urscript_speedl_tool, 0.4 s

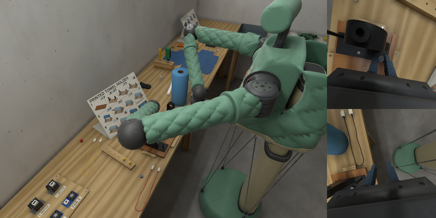R 243 975 1091, 16 93 34, 91 0 -42, 29. L -100 1041 900, -15 94 -31, -91 0 42, 17. Base. Camera 1098, 0 67 75, 100 1 0

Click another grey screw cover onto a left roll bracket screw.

speedl(in_tool([0.000, 0.000, 0.000, 0.00, 0.00, 0.00]), a=5) # right
rq_move(189) # right
speedl(in_tool([-0.007, 0.000, 0.030, 0.00, 0.00, 0.00]), a=5) # left
rq_move(255) # left
set_base([0.000, 0.000, 0.000])
